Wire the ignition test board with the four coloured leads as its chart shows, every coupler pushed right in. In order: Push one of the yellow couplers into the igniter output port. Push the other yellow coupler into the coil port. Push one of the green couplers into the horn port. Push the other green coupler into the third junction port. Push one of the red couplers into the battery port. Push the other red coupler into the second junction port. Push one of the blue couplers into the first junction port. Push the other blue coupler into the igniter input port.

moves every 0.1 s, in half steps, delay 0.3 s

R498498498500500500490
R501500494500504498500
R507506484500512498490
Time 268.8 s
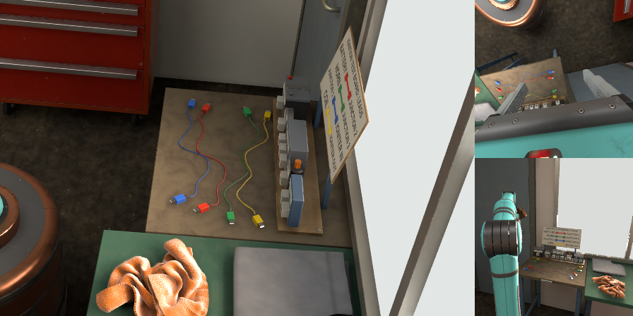C539 R468733710500600500502500600110

R516514468501518496500
R525522454501522494490
R536530435501522494500
R543538422499522494490
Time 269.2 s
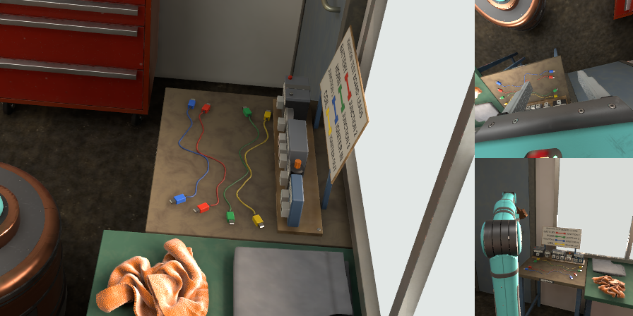C539 R470735708501600500506500600090

R552546407499522494500
R559552400497522495490
R562554393497522495500
R565556391497522495490
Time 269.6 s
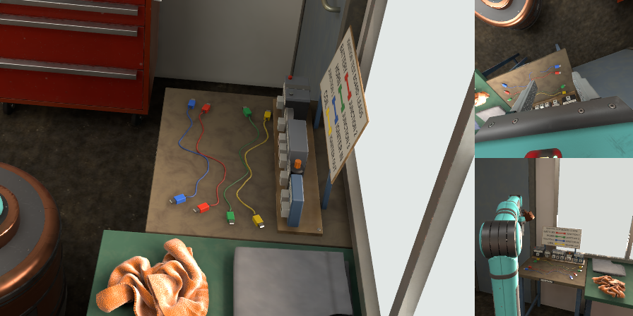C539 R476741697504600500519499598070

R563558391498522492500
R563556391498524492490
R563556391496524493500
R565556391497524495490
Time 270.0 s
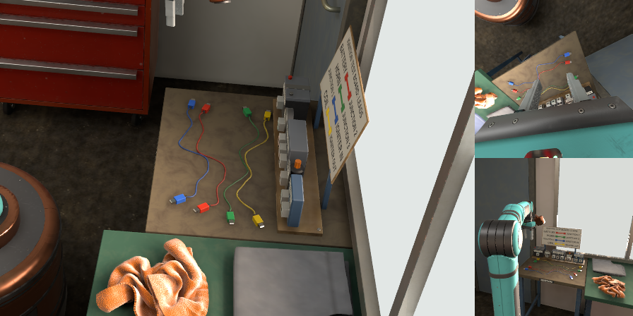C539 R487750680506600498531500595050

R565556391497522495500
R565558391497522495500
R563556391495522495500
R565556391495522495500
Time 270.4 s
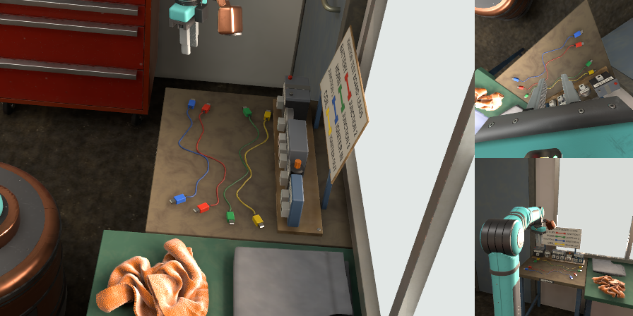C539 R497760662509600496544499590030

R565556391495522495500
R565556391495522495500
R566558392494522493500
R566556392494522493500
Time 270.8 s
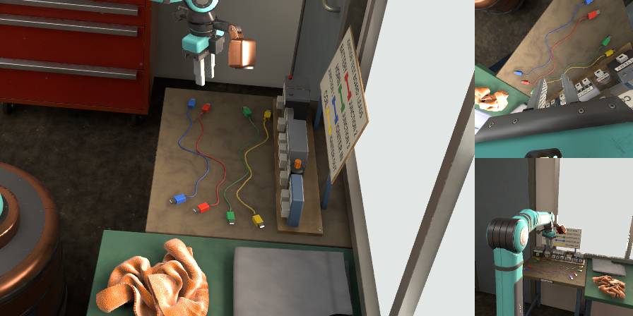C539 R508769645511599493554500584030

R566556392495522495500
R566556392495524495500
R565556391495524495500
R564558393495522495500
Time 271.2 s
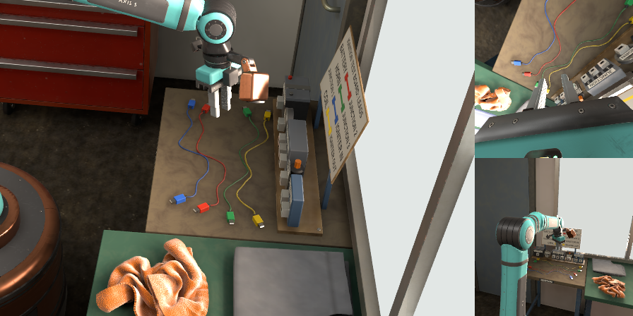C539 R519779627513599489564500577030

R564556393495522495500
R564556393495522495500
R560562398495524495500
R558568404495522495500
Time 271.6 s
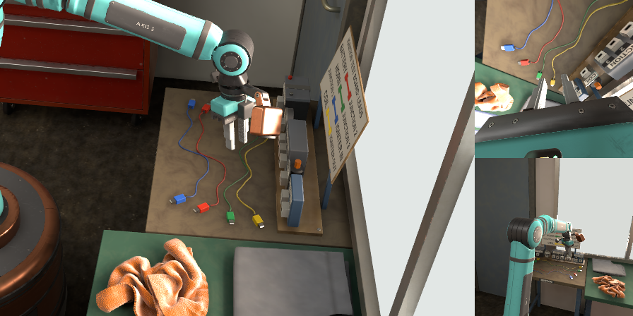C539 R529788609513598486574500568030

R545574423495522497500
R534576446495522497500
R520570467493522497500
R511558483493522497500
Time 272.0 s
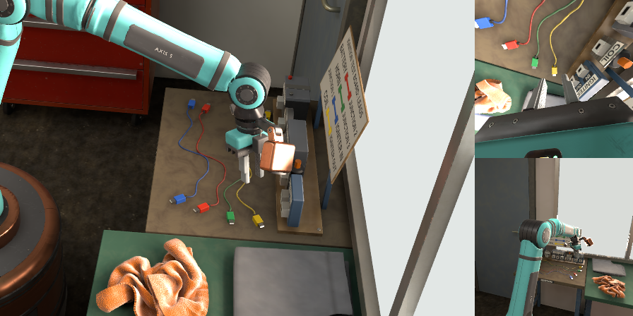C539 R539799593513597482582500557030

R503540493493520497500
R500526498495518497500
R498512500497514496500
R498504500498508498500
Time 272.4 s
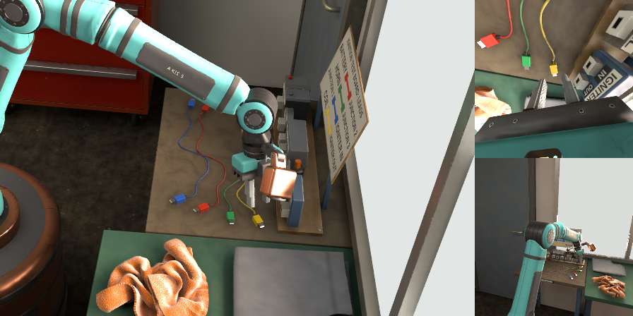C539 R542810589512597477588500547030

R498500502
hold
hold
hold
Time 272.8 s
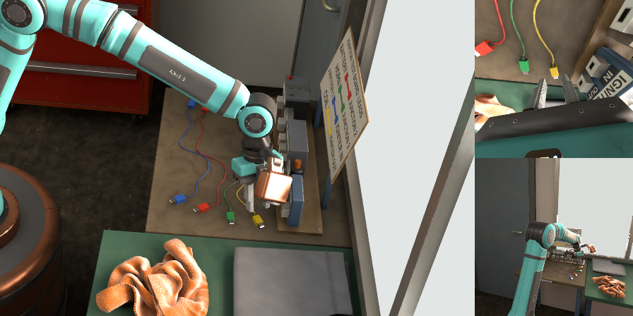C539 R542812589511596475591500541030

hold
hold
R498496500
R496494501
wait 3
R500500502
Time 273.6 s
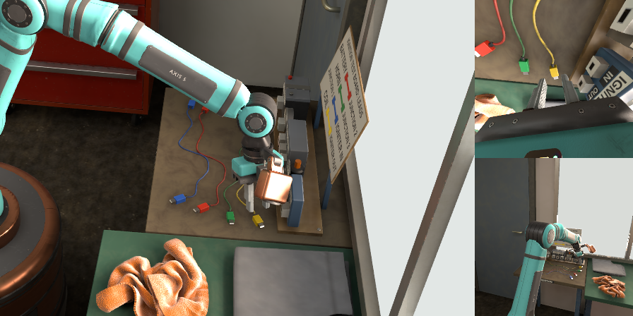C539 R542812589511596475591500541030

R500510502
R500522502
R500532500
R502536500
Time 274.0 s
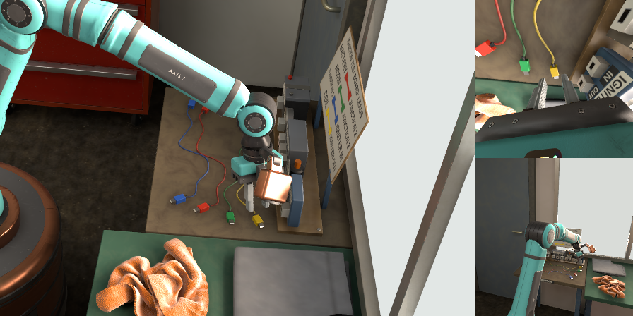C539 R542812589511596475591500541030

R500534500
R500528502
R498520502
R498512502
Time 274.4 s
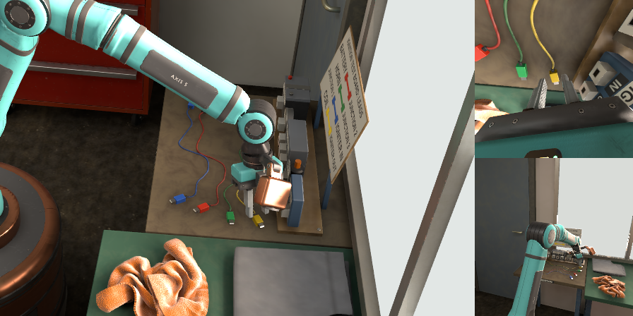C539 R542818589511596475591500541030

hold
R498500500
hold
R498498500500500500470
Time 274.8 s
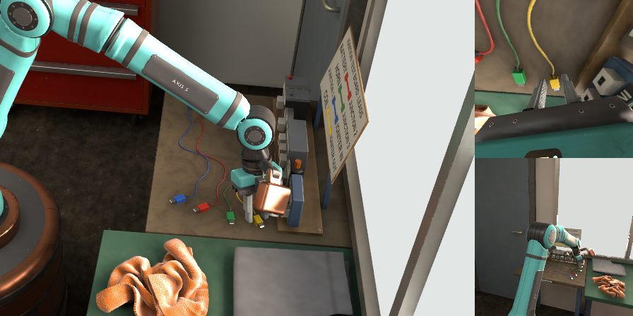C539 R542821589511596475591500541030

hold
hold
hold
hold
hold
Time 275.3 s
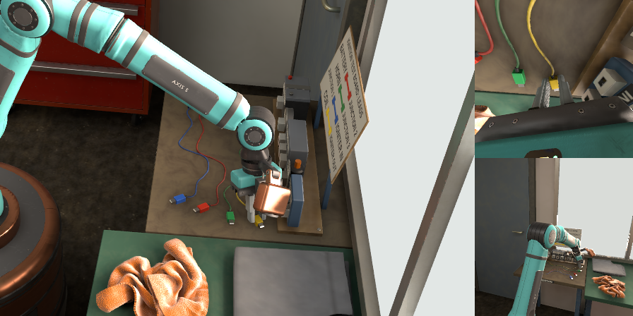C539 R542821589511596475591500541015

R498490500500494500500
R498482500500484500500
R498476500500470500500
R498472502500458498500
R498472502500446498500
R498472502500438498500
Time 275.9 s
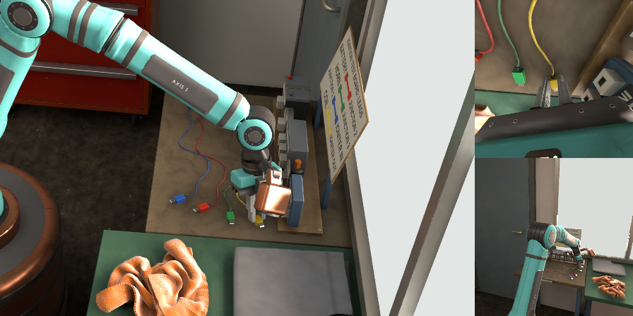C539 R542820589512596476589500546015

R498474502500432498500
R498474502500430498500
R500474502500430498500
R500474502500432498500
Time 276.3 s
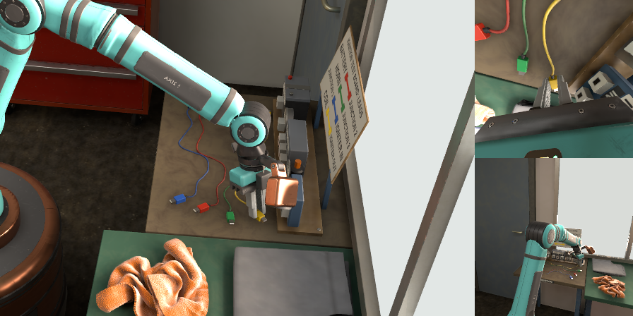C539 R542816589519596480571500570015

R507482503500432500500
R515488505500434500500
R519494504500442500500
R521498502500452498500
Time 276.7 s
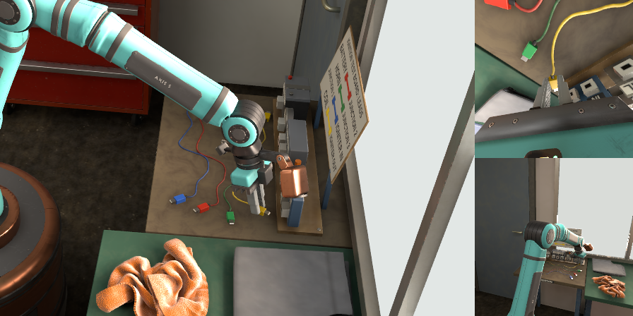C539 R542812589526596489539500592015

R516498501502466498500
R515496501
R509496502500490500500
hold
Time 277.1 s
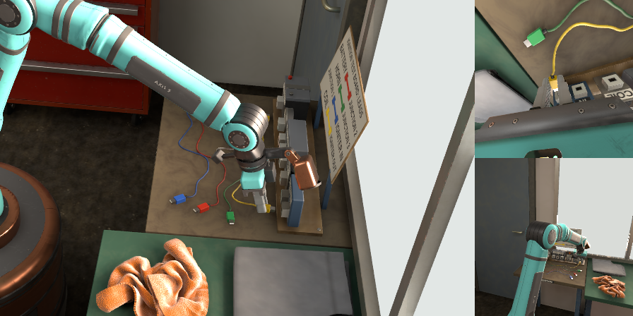C539 R545812589528596498508500600015

hold
hold
hold
hold
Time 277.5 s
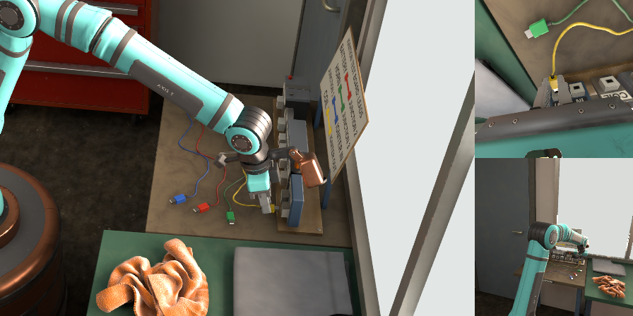C539 R547812589528596500501500600015

hold
R502496502
R506496501
R510498500
R511498502
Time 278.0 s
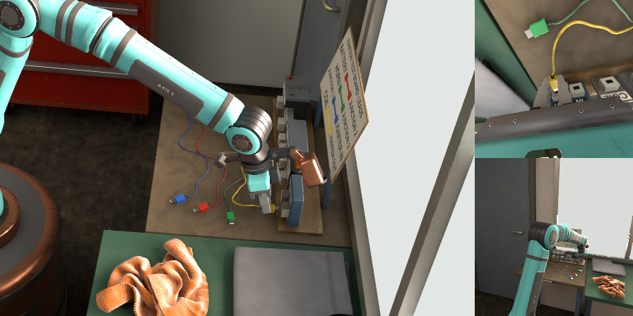C539 R547812589528596500501500600015

R513498501
R513496501
hold
hold
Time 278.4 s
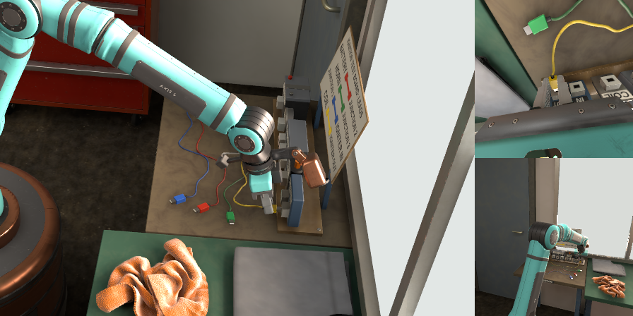C539 R549812589528596500501500600015

hold
hold
R511498502499500496500
R518498500499500494500
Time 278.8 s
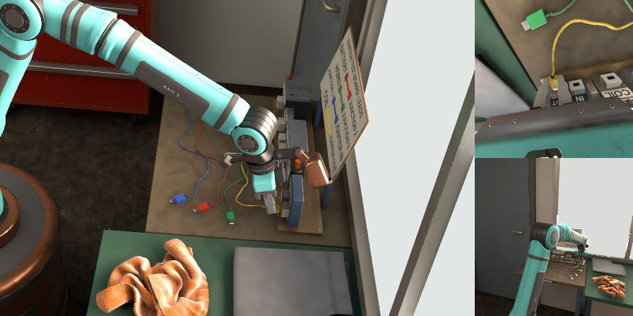C539 R550812589528596500501500600015

R525498501
R525496501501500494500
R520496500501500494500
R522498499
hold
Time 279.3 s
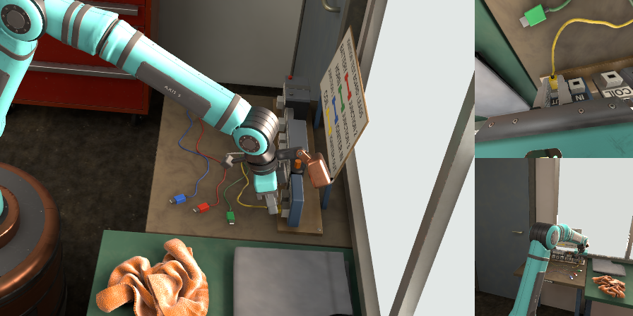C539 R551812589528596500501500600015

hold
R506498501499502494500
R494496501499502496500
R492496502500502498500
R492496502500502498515
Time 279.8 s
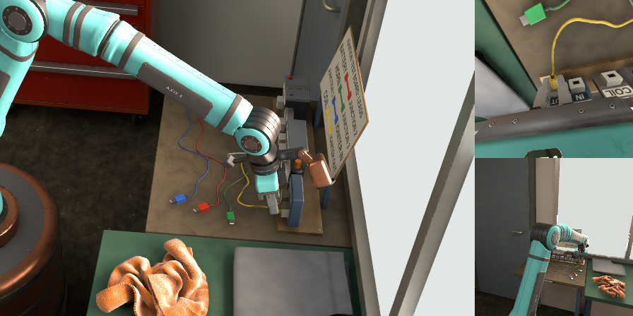C539 R551812589527596500501500600015

hold
hold
R496496501
hold
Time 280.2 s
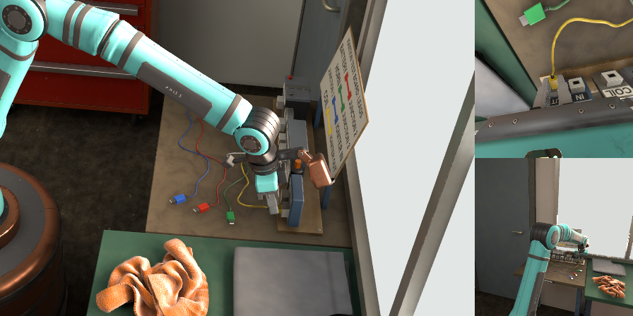C539 R551812589528596500501500600029

hold
hold
R496486503500494500500
R491474504500486498500
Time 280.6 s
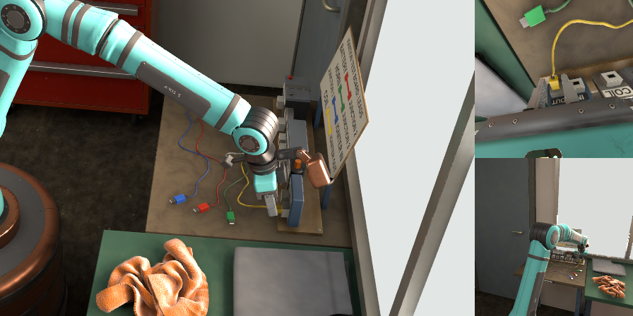C539 R551812589528596500502500600030

R487458517500476498500
R483448534500468498500
R485454564500464498500
R488466592502462498500
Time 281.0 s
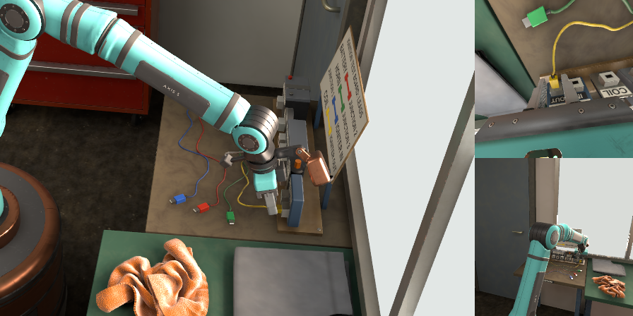C539 R550809590529596501496500600030

R491480614501462496500
R493490626501460496500
R495496632502460498500
R497498633502460498500
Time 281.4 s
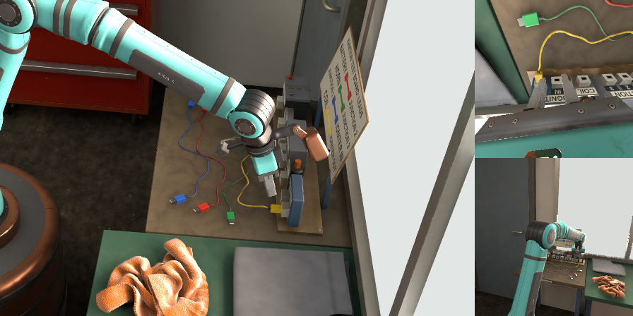C539 R548803602529595507475500597030

R497498631502460498500
R497498631504460497500
R497498631504460497500
R497500631504460497500
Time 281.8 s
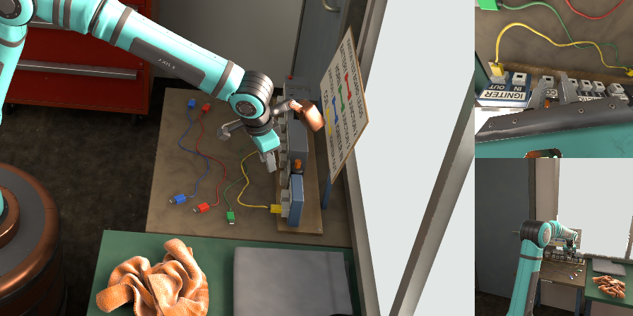C539 R548803623528595514454501589030

R497500631504462497500
R497498631504462497500
R497498631504460497500
R497500631504460499500
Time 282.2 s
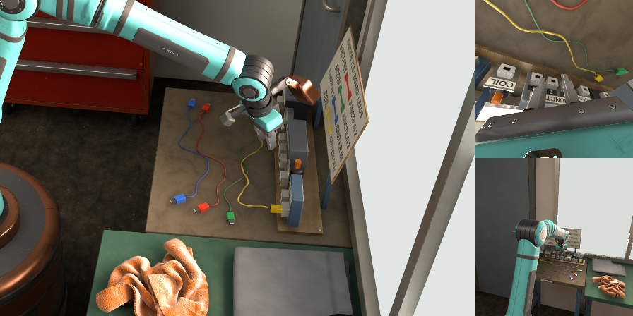C539 R547803645525594521435501576030

R498506627504460499500
R497514623504460499500
R497532603504460499500
R498546578504460499500
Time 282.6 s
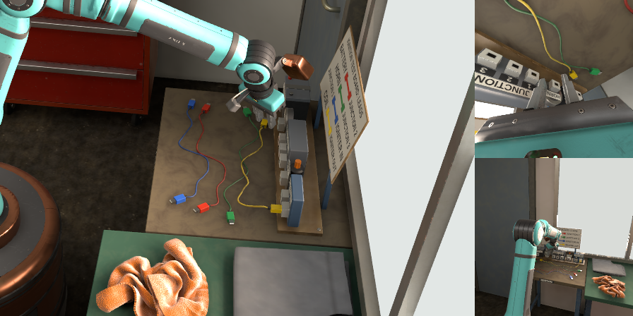C539 R547804666521594527420500560030

R498550547504462499500
R499546525504462499500
R498532509504470499500
R498522500502478500500
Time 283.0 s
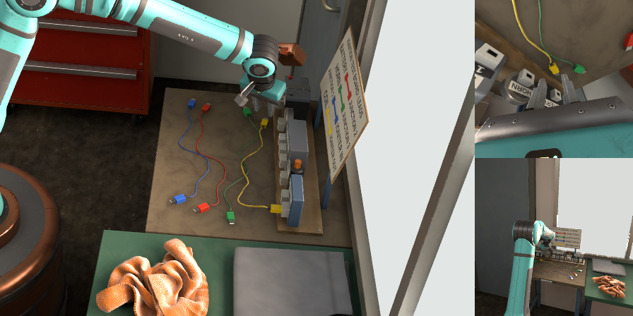C539 R547810681514593533408500540030

R498508498502488500500
hold
hold
hold
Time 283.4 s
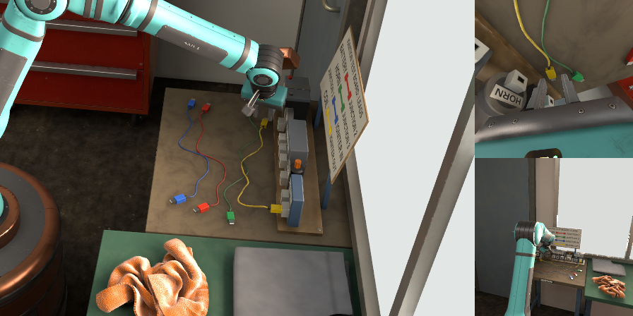C539 R547815682510593536404500527030

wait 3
R500498498
hold
hold
R498504500500508500500
R500508502500516500500
R500514502500524500500
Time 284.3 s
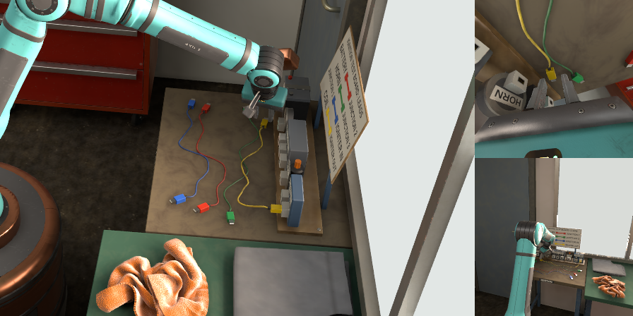C539 R547815682509593536403500526030

R500516502500526498500
R500518502
R500520500500510498500
R500518500500504500500
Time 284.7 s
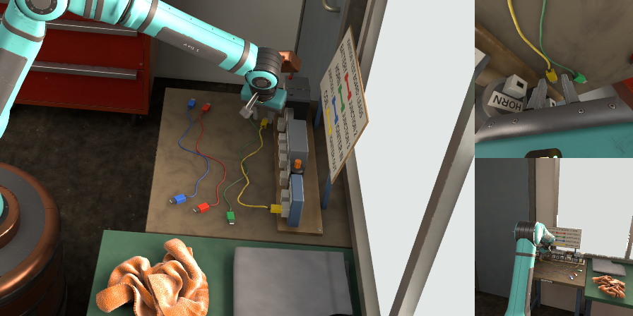C539 R547818682513593535407500536030

hold
R498504498
hold
R498498498500500500470
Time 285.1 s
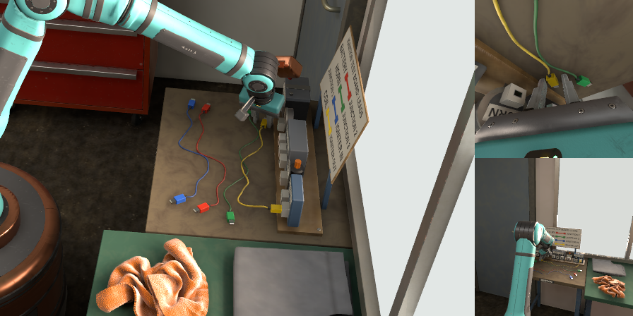C539 R548821682515593534408500540030

hold
hold
hold
hold
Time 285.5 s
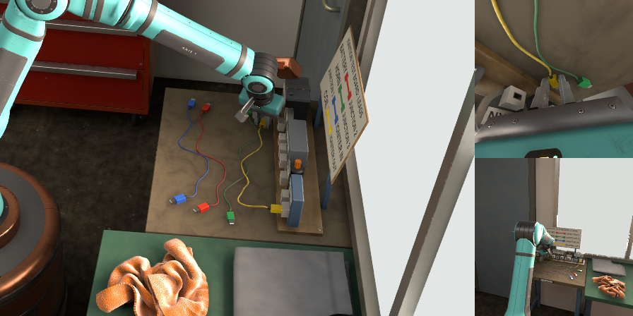C539 R548821682515593534409500540015

hold
R494486499500508500500
R487474497500516500500
R481458486500530500500
R475450468500538498500
R477454437500544498500
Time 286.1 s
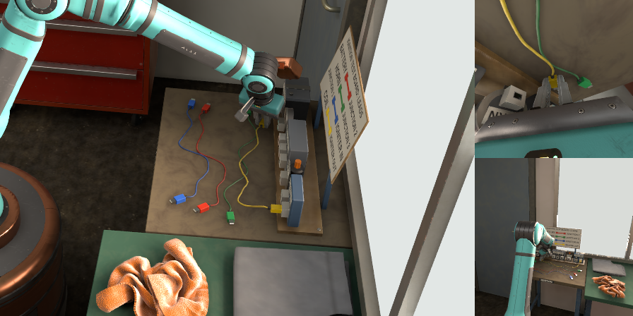C539 R547820682516593534410500543015

R483464408500546498500
R490476384500548500500
R496488370500548500500
R496494362500550500500
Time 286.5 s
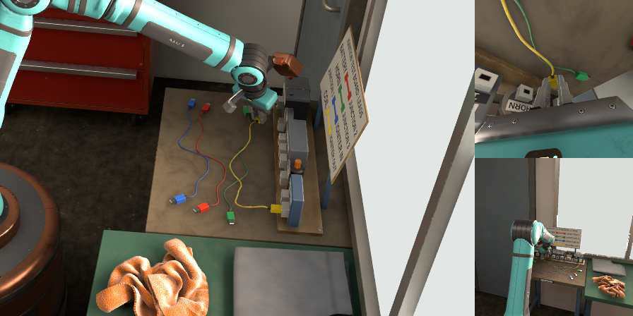C539 R544813674524593529422500563015

R497498360500548500500
R497498360500548498500
R499498359498548498500
R501498365498550498500
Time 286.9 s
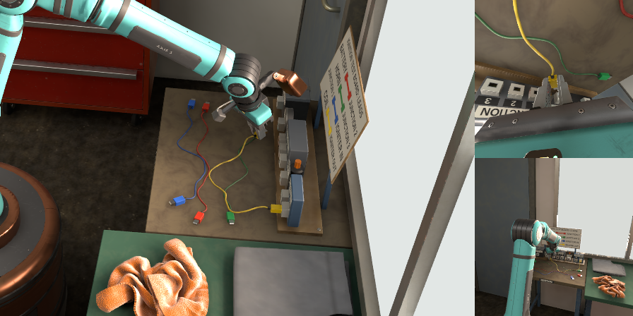C539 R543812653531592523442499582015

R502498373498550500500
R506498391498548500500
R510498408498548500500
R515498436498544498500
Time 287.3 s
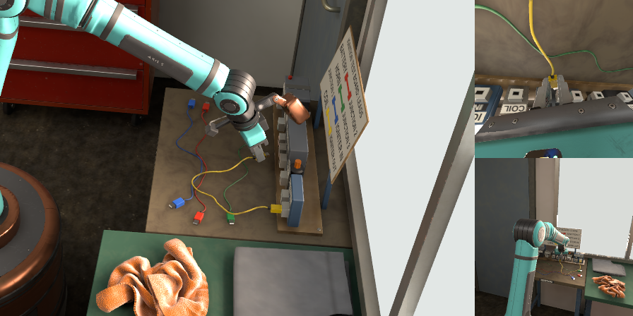C539 R543812631536592513467499594015

R520498459498540498500
R520496479500530498500
R515496493500520500500
R508496498
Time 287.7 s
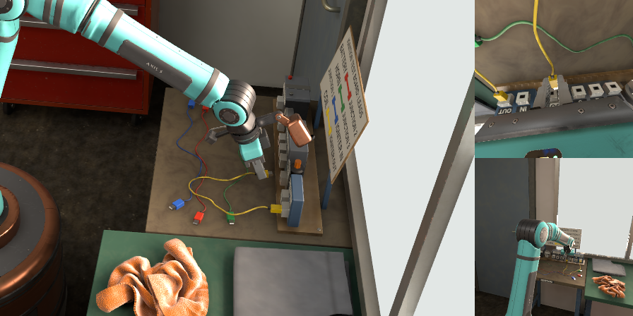C539 R545812618538592503492500600015

hold
hold
hold
hold
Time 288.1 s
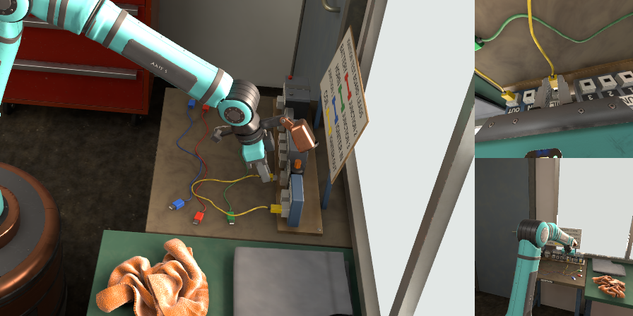C539 R548812617538592500500500600015

hold
hold
R498498502
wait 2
R502496502
R506496501500502500500
R511496502
R513498501
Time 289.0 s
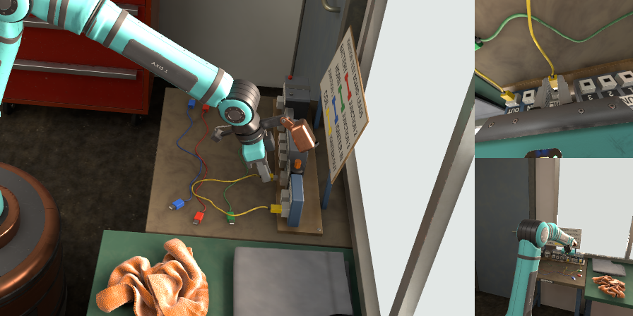C539 R548812617538592500500500600015

R513498501
R512498500
R508498500500500498500
hold
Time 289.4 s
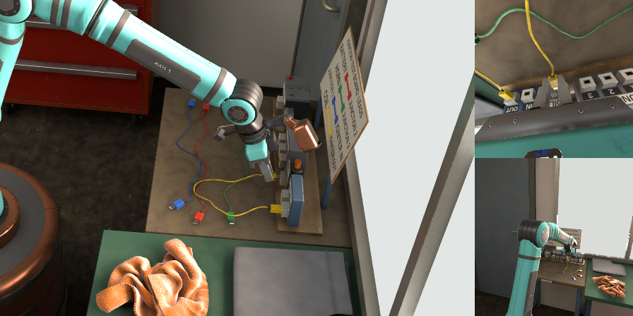C539 R550812617538593500501500600015

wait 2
R510498500499500496500
R518498500
R525498501501500494500
R525496501501500494500
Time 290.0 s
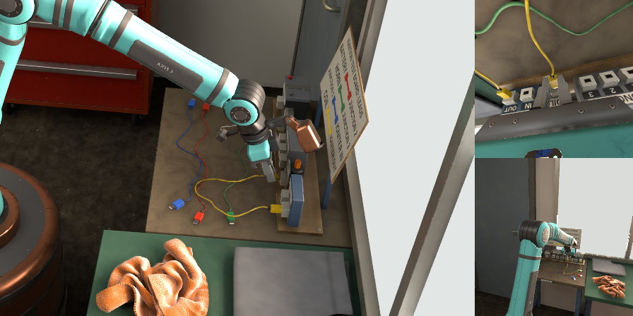C539 R551812617538592500501500600015

R520496500
R522498499
hold
hold
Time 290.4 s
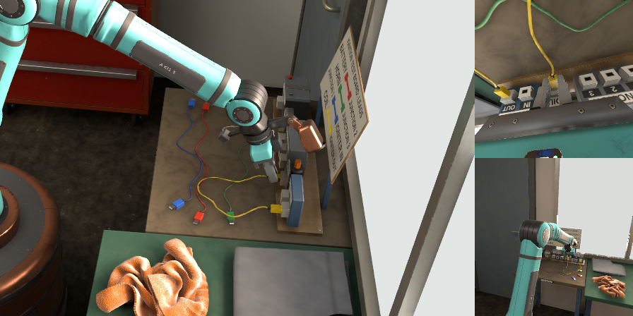C539 R552812617538593500501500600015

R508498500499502494500
R496498501500502498500
R492498502
R494498501500500498515
hold
